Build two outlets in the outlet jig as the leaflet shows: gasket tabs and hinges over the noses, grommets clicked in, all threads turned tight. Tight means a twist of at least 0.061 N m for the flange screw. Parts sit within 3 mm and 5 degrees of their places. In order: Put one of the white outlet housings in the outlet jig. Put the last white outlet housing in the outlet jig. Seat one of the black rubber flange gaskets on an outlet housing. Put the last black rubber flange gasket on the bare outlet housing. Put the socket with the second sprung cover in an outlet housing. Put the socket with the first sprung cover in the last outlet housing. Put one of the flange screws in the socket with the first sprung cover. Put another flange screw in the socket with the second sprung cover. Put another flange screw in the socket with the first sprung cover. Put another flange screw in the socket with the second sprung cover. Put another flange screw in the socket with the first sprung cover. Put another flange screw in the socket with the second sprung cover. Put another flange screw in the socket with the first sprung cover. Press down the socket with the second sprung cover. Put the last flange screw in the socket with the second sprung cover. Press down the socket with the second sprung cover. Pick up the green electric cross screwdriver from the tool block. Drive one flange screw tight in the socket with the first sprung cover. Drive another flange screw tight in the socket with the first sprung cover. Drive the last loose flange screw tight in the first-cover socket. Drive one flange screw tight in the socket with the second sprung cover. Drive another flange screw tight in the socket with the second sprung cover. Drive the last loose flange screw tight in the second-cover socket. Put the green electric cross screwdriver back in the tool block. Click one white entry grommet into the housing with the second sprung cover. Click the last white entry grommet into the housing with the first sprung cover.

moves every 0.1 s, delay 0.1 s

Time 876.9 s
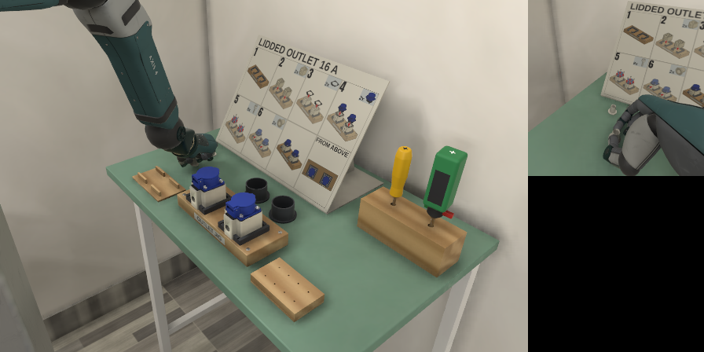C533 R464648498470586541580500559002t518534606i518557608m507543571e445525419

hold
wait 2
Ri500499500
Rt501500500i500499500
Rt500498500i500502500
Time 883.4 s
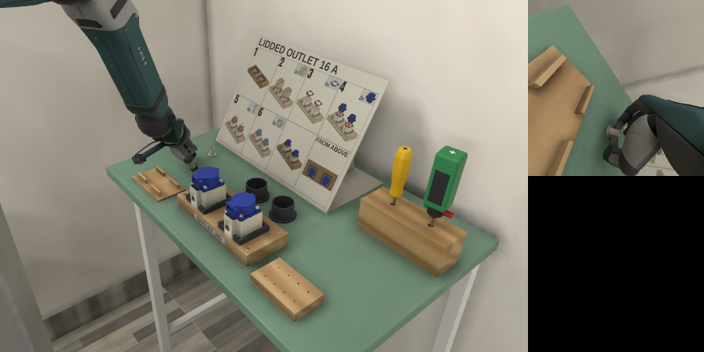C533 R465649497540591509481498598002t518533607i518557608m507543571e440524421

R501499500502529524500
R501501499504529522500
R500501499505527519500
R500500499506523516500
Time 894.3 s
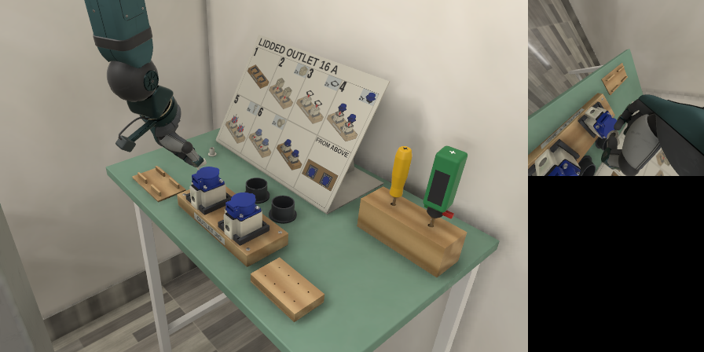C533 R477615438567574501454540579007t518530607i518562609m506544570e449476404

R516516447489485488500
R513527457491489491500
R509535474494494495500
R505537489
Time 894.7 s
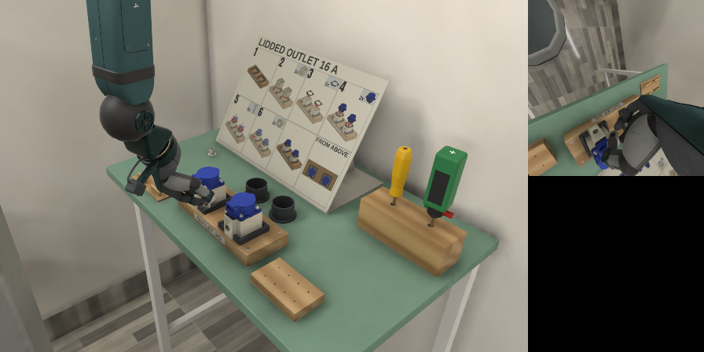C533 R483623419577563506448558562007t518530607i518562609m506544570e459481402

R504533497499499499500
R505527501
R508517503
R509509504500500500500
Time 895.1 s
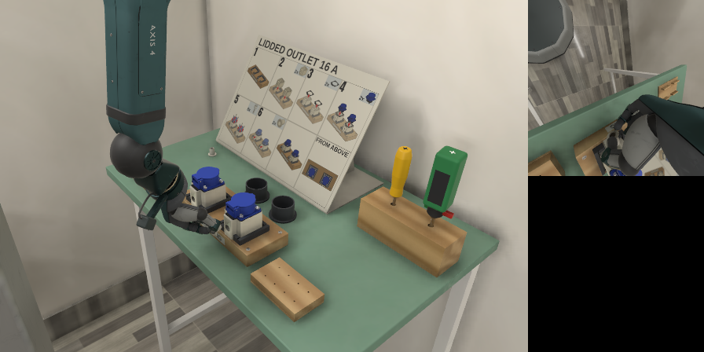C533 R486637418578562506448560560007t518530607i518562609m506544570e465496405

R505503503500500500500
R501500501
R500500501
hold
hold
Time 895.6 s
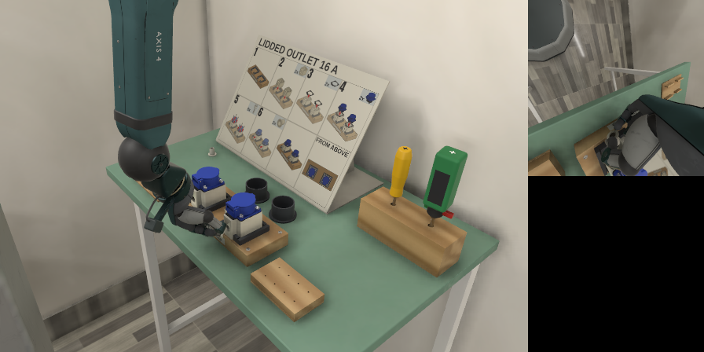C533 R488638419578562506448560560007t518530607i518562609m506544570e466498405

R501500501
R502501502499499500500
R504501502
R504501502499502502500
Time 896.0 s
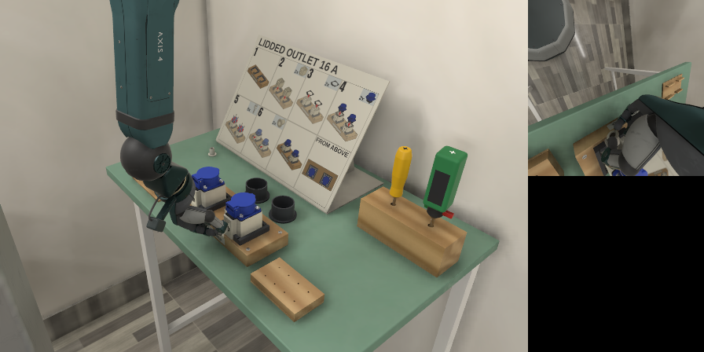C533 R489638419578562506448561559007t518530607i518562609m506544570e466498405

R503500503497505506500
R502498504495508509500
R502497504494508510500
R502498504495507508500
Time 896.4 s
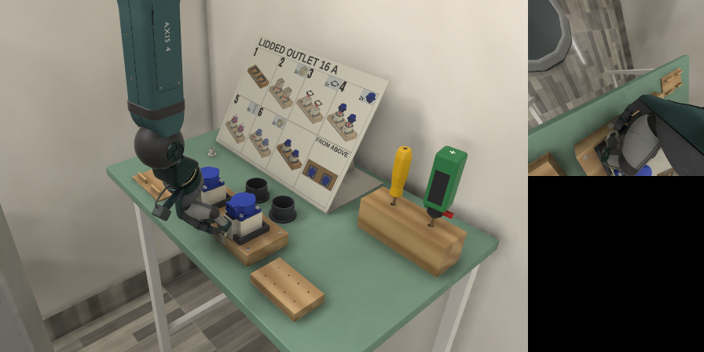C533 R490638420572569496447559561007t518530607i518562609m506544570e466496404

R501498502497504505500
R500499501
hold
hold
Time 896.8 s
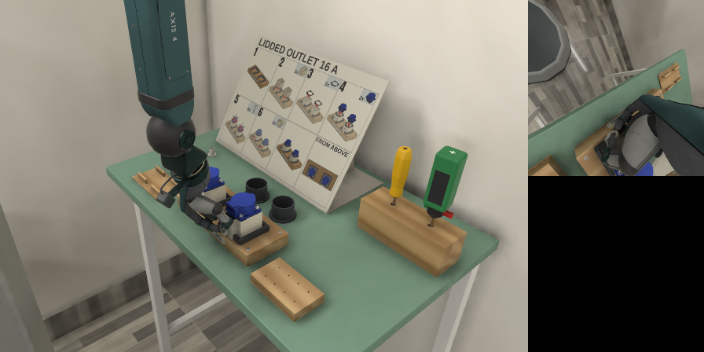C533 R490638421568573489446559561007t518530607i518562609m506544570e465494404

R501500501499501501500
R503499502498502502500
R503499503
R502500502
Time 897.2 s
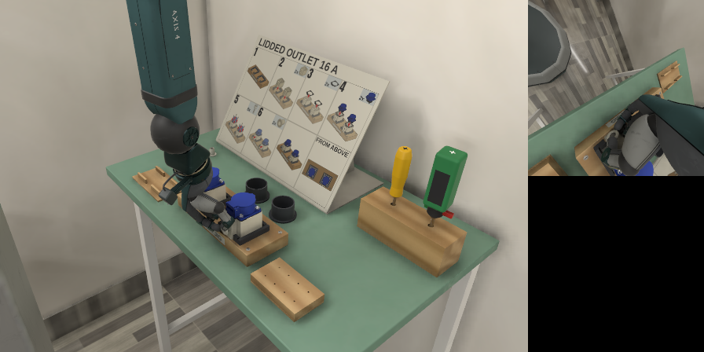C533 R491638422566574487446559561007t518530607i518562609m506544570e465494404

R502500501
R502500501
R501500501
R501500501
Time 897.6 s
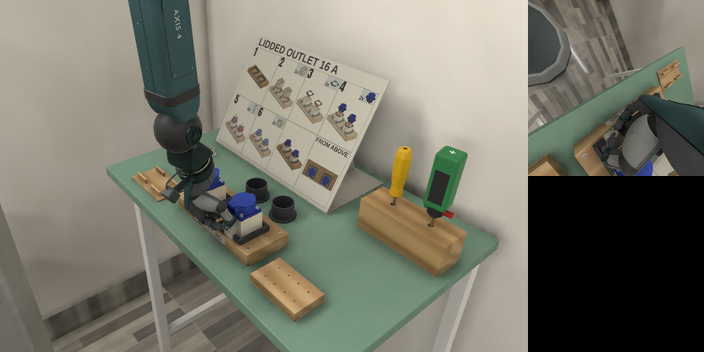C533 R491638422566574487446559561007t518530607i518562609m506544570e466494403

hold
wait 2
Rt499500500i500499500
Rt500499500i500501500
Rt500496500i500503500
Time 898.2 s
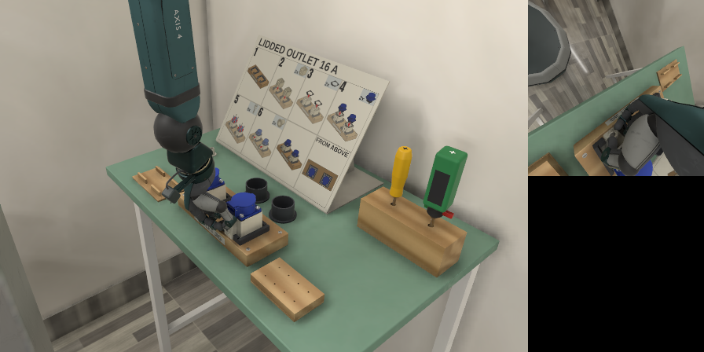C533 R491638422566574487446559561007t519530607i518562609m506544570e466494403

Ri500504500
hold
hold
Rt499499500i499501500
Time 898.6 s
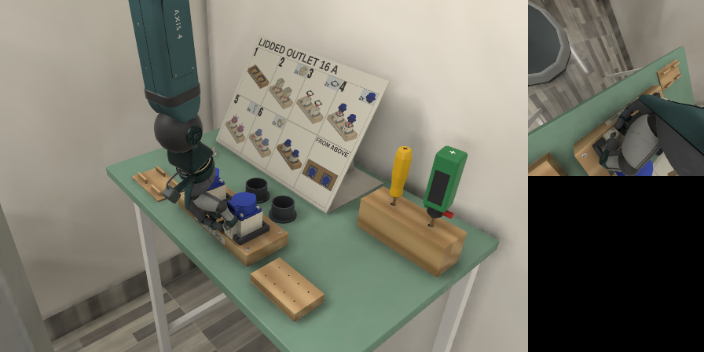C533 R492638422566574487446559561013t519527607i518565609m506544570e466494403

R499500500t499499500i499501500
R498501498
R496502496
R497502496
Rt500501500m500500502
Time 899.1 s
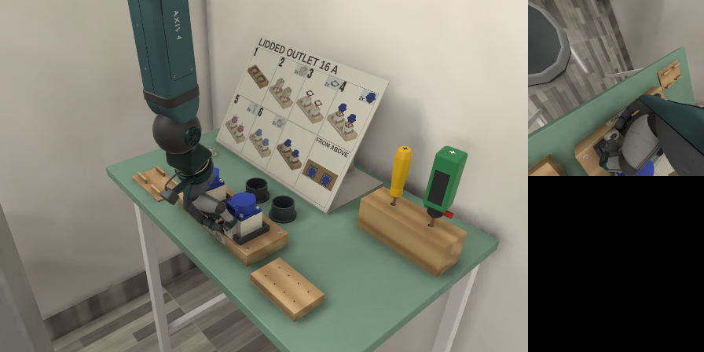C533 R491638421566574487446559561014t518526607i517566609m506544570e466494403

Rt500502500i500500499m500500503
Rm500500503
Rt500505500i501494500m500500503
R499500500503500497500i501495500
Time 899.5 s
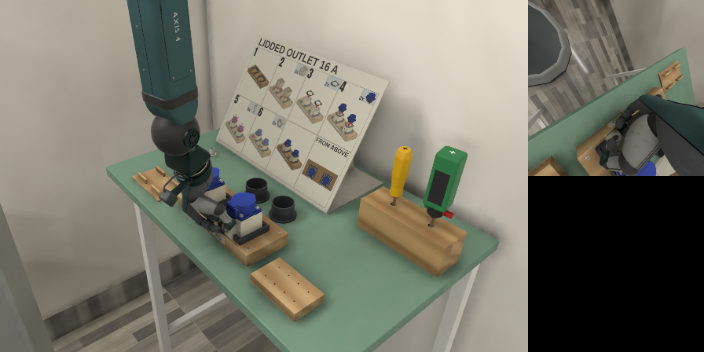C533 R491638421566574487446559561013t518527607i518566608m506544573e466494403

R499501499507499494500t500504500i501495500m500500501
R499501499507499493500i500494500
R500500499507499494500t500502500
R500500500504499496500t499502500i500495500
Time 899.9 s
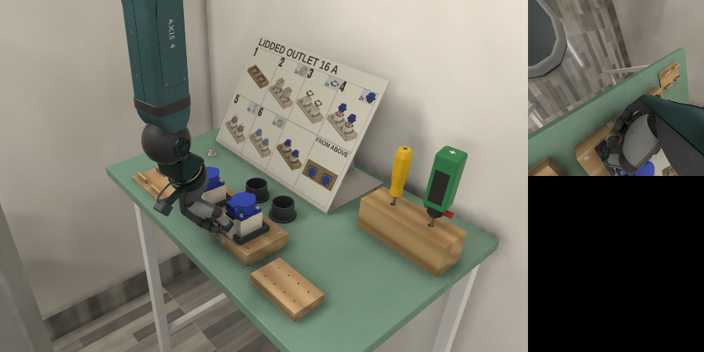C533 R490639421571570493450557565005t518532607i518560608m506543574e466496404

Rt500503500i501494500
Rt500504499i501494499
hold
R501500501t500503499
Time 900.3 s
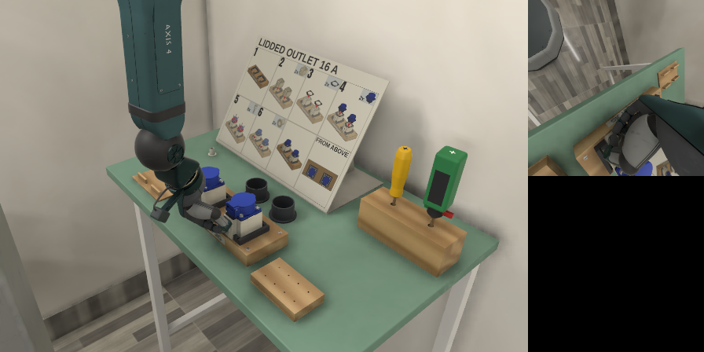C533 R490639421573568496451556566000t518535607i519553608m506543574e466496404

R503500502t500503500i500499500
R503500502
R502500501t500504500
Rt500504500
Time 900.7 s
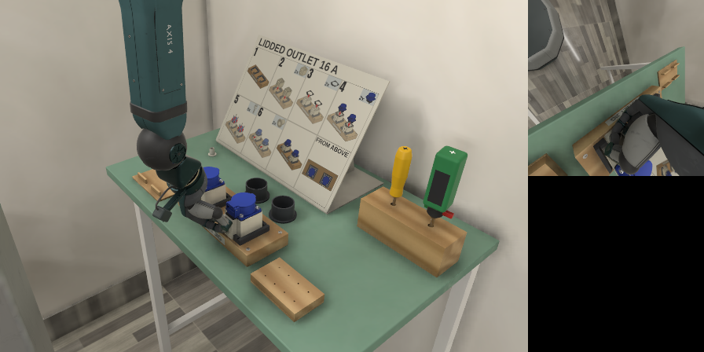C533 R491639421573568496451557566000t518538606i519551608m506543574e466497404

R502501502t500505500
Rt500502499i500497499m500500499
Rt500504497i501495497m500500497
Rt500507495i501493495
Rm500500497
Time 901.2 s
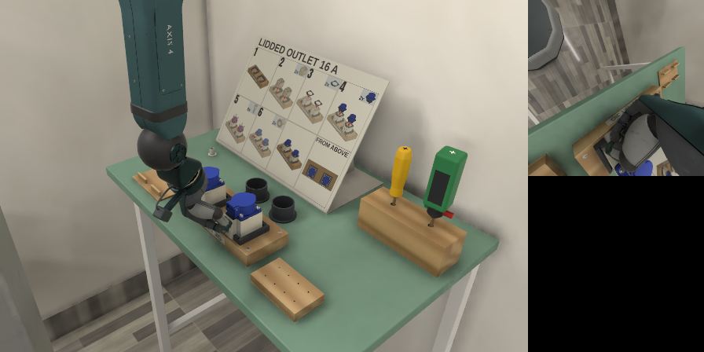C533 R491639422573568496451557566000t518540607i519551608m506543573e466497404

Rm500500497
R500498500i501494497
R494492495t500502498i500499498m500500499
R488482490t500494500i499509500m500500502
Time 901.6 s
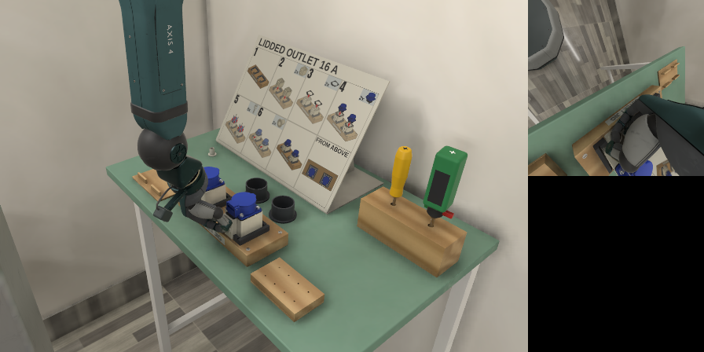C533 R491638422573568496451557566000t518540606i519551607m506543569e466497404

R490465493501500500500t500488501i498515501m500501503
R495453502i498514501m500501503
R496454524504500500500t500491502m500500502
R494463547509499499500t500496500m500500502
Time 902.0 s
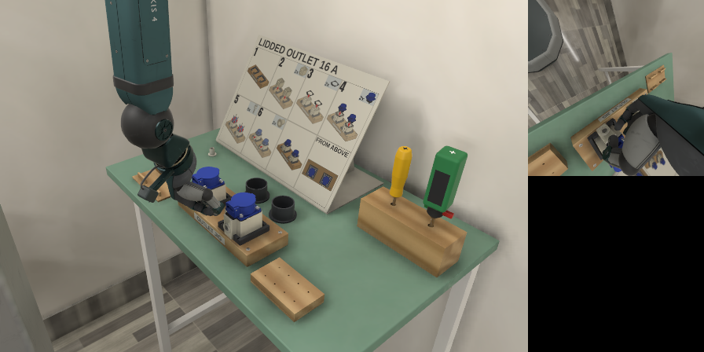C533 R487624420573568497451556567008t518531606i518563608m506544572e462483401

R492479563512499499500
R490493570513500500500m500500501
R489499573514501501500
R488500575515501502500
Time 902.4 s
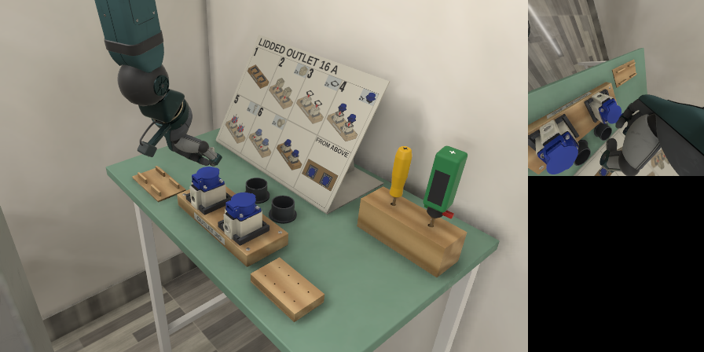C533 R484614445573567509451544575013t518527607i517567608m506544574e452478404

R486500574515501503500
R486501574515502504500
R486501575515502505500
R486503573515502505500
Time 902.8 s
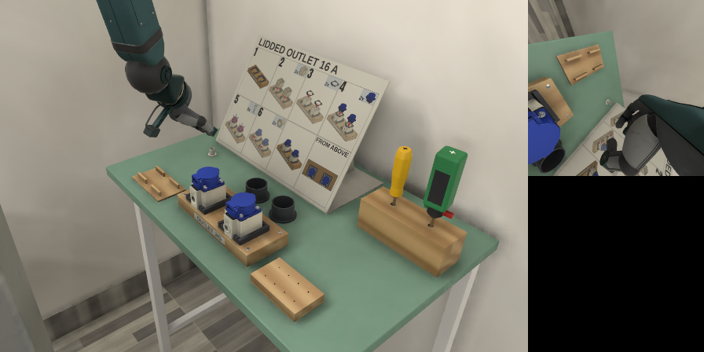C533 R479614478571568521451525584013t518527606i517567608m506544574e445487413

R487512566514502505500
R489523556512502504500
R491536538509501503500
R494545520505500502500
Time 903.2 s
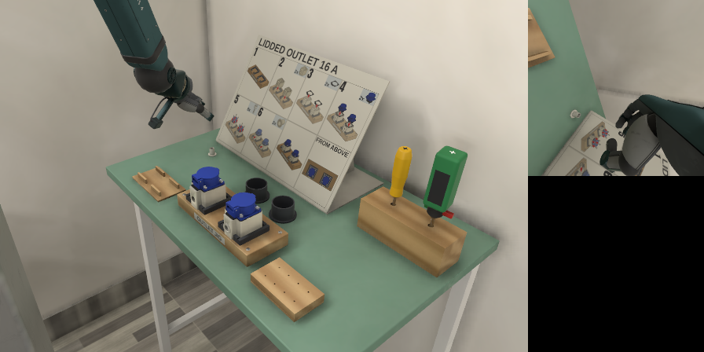C533 R474619507566568532453504588013t518527606i517567608m506544574e441505420

R495544508503500501500
R497539502
R498533499
R498526499
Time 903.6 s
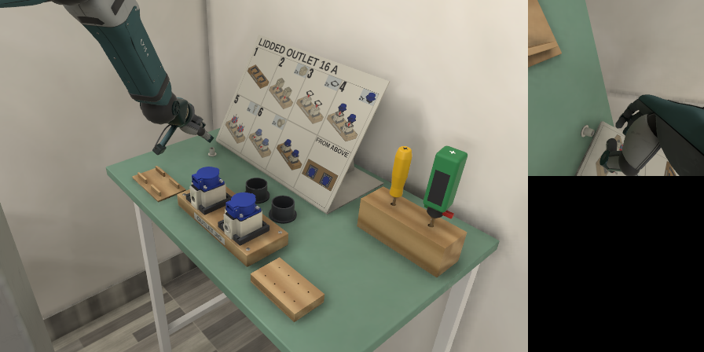C533 R472637512565568534454499589013t518527606i517567608m506544574e440526421

R498515500
R499505500
hold
hold
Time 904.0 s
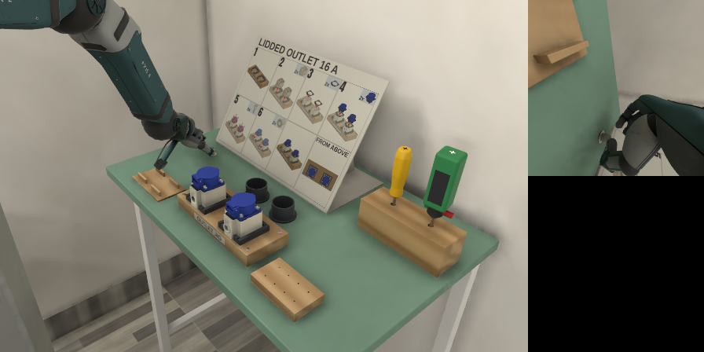C533 R472644512565568535453499588013t518527606i517567608m506544574e439534420

R505505502500500499500
R509510504
R510510504500501499500
R508507504
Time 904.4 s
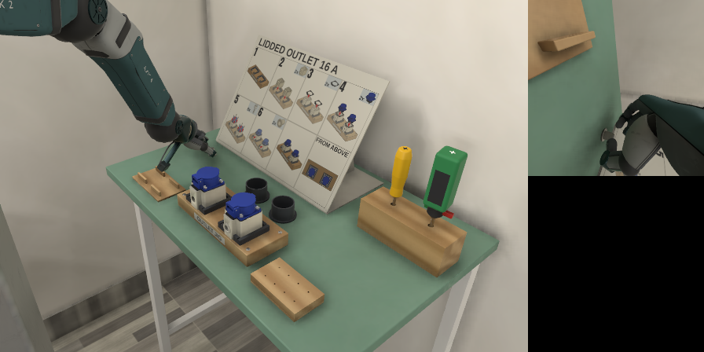C533 R474646513565567534454500589013t518527606i517567608m506544574e440538419

R504505502
hold
hold
hold
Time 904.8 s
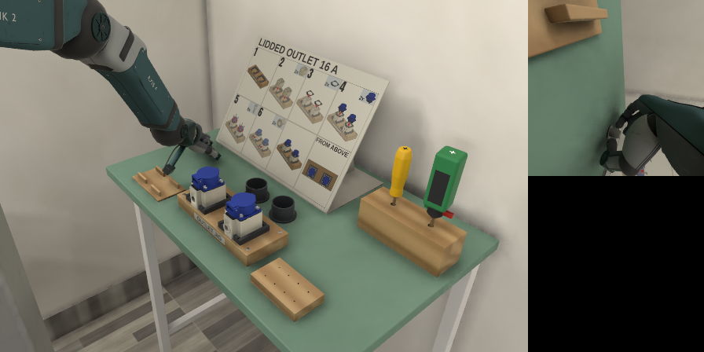C533 R476648514566567534454500589013t518527606i517567608m506544574e440542418

Rt500505500i501495500
hold
hold
Ri500495500
Rt500501500
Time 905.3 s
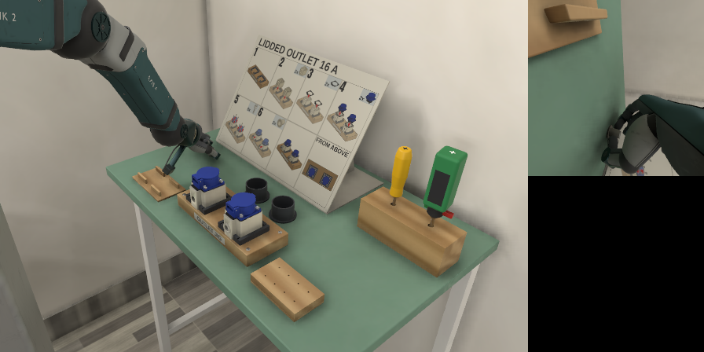C533 R476648514566567534454500589006t518532607i518562608m506544574e440542418

Rt500498500i499500500
Rt500500499i500499499m500500499
Rt500504500i500499500m500500501
Rt500501500i500498500m500500499
Rm500500498
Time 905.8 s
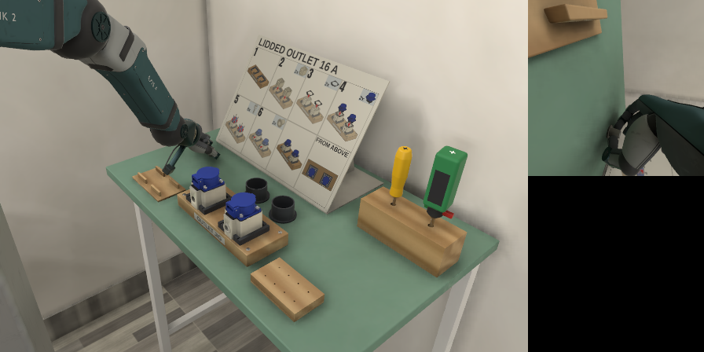C533 R476648514566567534454500589004t518533606i518559607m506544574e440542418

Rt500500499i500498499
Rm500500498
hold
Rm500500499
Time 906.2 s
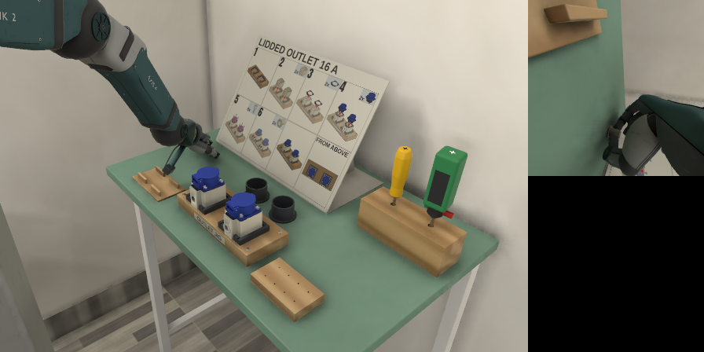C533 R476648514566567534454500589003t518533606i518558607m506544572e440542418

hold
hold
hold
R500499500
R500492500500501502500
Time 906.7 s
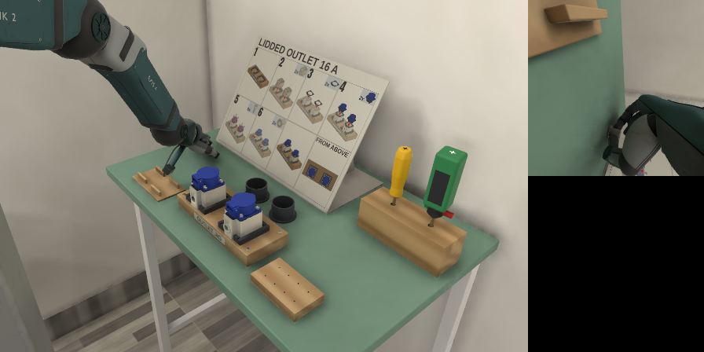C533 R476648514566567534454500589003t518533606i518558607m507544571e440542418

R499487500500503505500
R498490500500507512500
R497495500501512519500
R497498501501517524500
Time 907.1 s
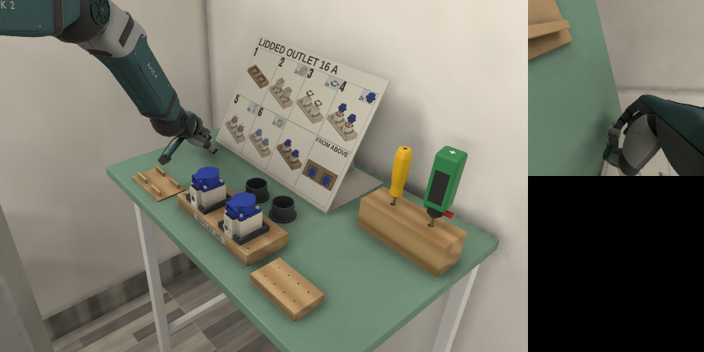C533 R475645514559575529462494592003t518533606i518558607m507544571e441537419

R495499501501521528500
R494499500501523529500
R494499500501524529500
R495499501501524527500
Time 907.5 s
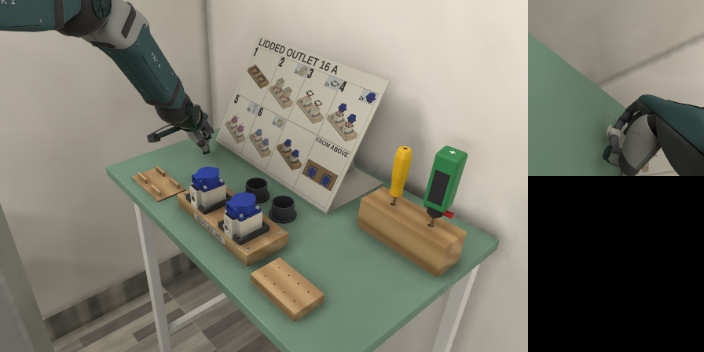C533 R472645513530594515498485599003t518533606i518558607m507544571e441535420

R495499501501523525500
R495499501500521522500
R495500500500519519500
R496500500500517515500
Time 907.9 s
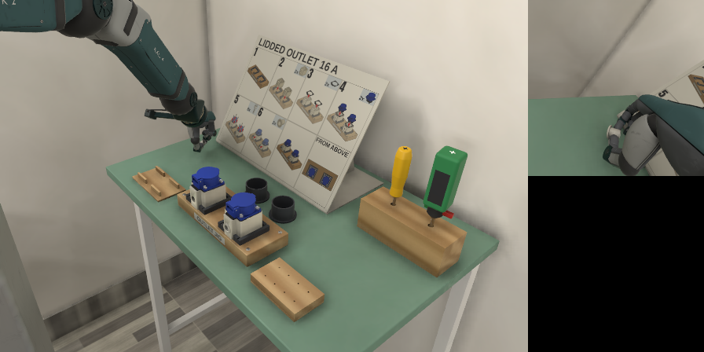C533 R468645514499600510536491593003t518533606i518558607m507544571e442535419

R497502500500514512500
R498506500500510509500
R499510499500506505500
R499509499
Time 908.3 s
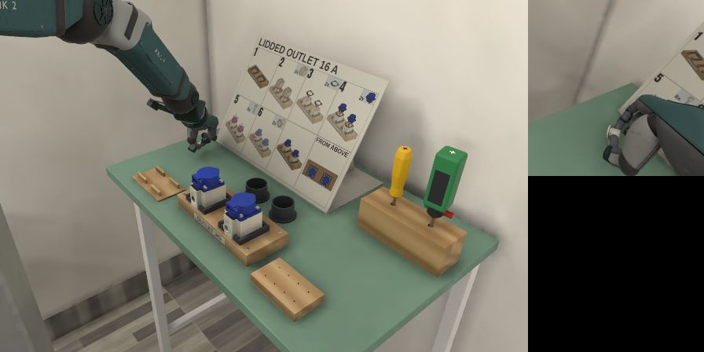C533 R466647513484598511554500584003t518533606i518558607m507544571e442537419

R500505500
R501503500
R501502500
R501502500498495497500
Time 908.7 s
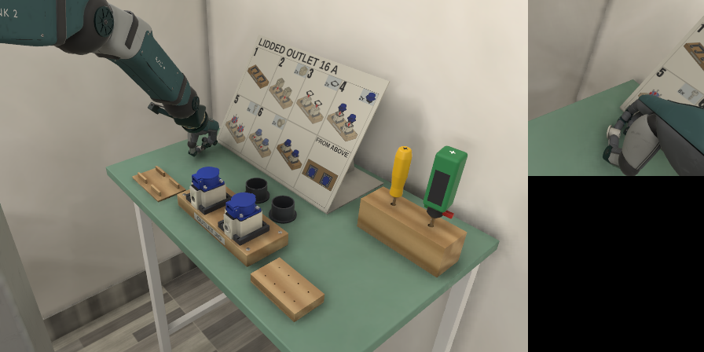C533 R467649513483598511555500584003t518533606i518558607m507544571e442541418

R501502499495489492500
R501502499493482487500
R500501501493476483500
R500500501494473481500
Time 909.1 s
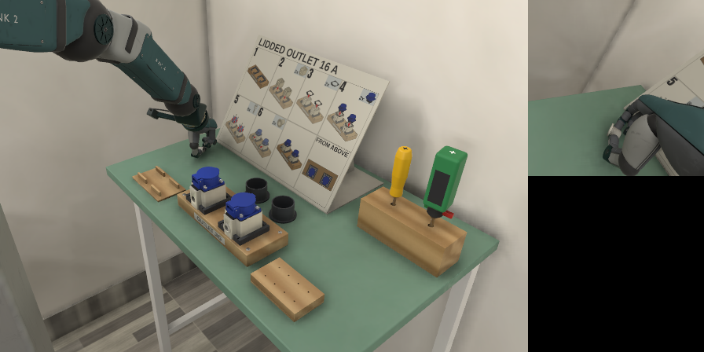C533 R468650513496600502536500593002t518533606i518558607m507544571e441543418

R499500500495475482500
R500500500498485489500
hold
hold
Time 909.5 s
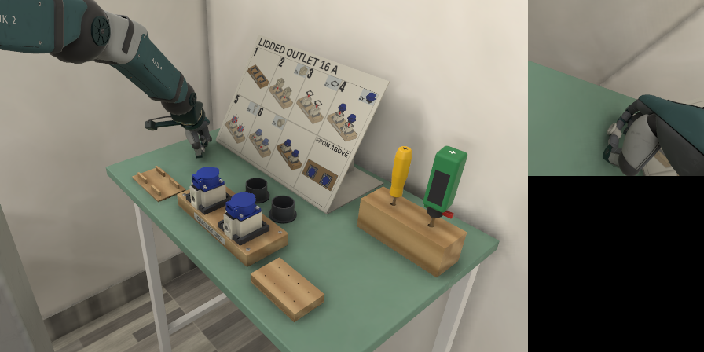C533 R468650513517598499507500600002t518533606i518558607m507544571e440544418

hold
hold
Ri500499500
Rt500498500i500502500
Rt500495500i500505500
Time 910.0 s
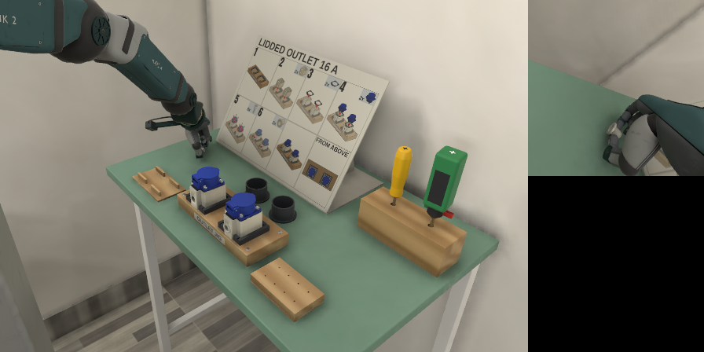C533 R468650513517598499508500600002t518533606i518558607m507544571e440544418

Rt499489500i499512500m500500501
Rt499492500m500500502
Rm500500503
Rt500499501i499502500
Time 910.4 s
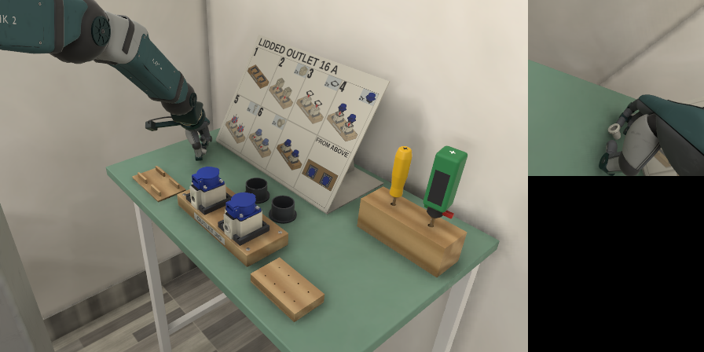C533 R468650513517599499508500600018t517524606i518569607m507544572e440544418

hold
hold
hold
hold
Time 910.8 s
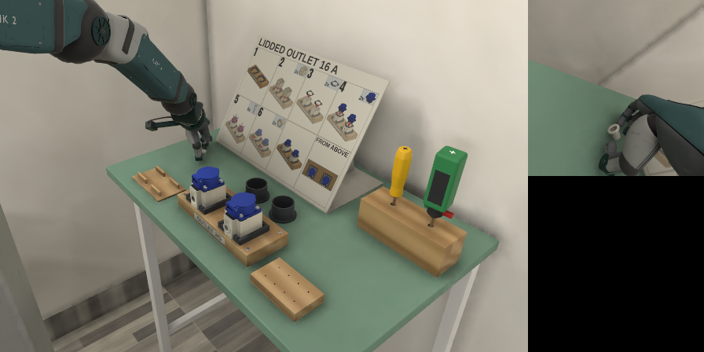C533 R468650513517599499508500600018t517523607i517570607m507544574e440544418

R498499500m500500501
R496498500500499500500
R493497501
R491497501
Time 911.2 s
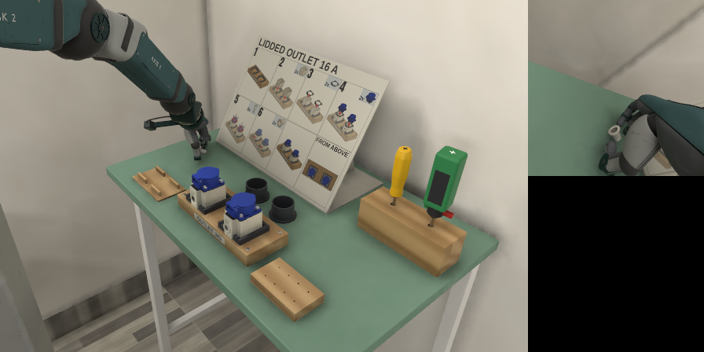C533 R467650513517598499507500600018t517523607i517570607m507544574e440543418

R493497501500500501500
hold
R499500500
hold
hold
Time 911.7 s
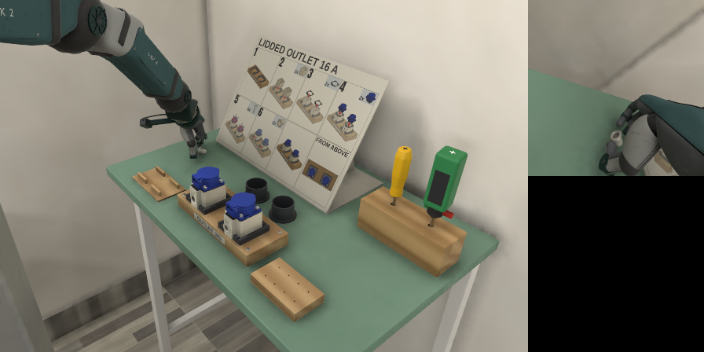C533 R465649513516599499507500600018t517523607i517570607m506544575e439540419

R501499501
R503498502500501501500
R503498501
hold
hold
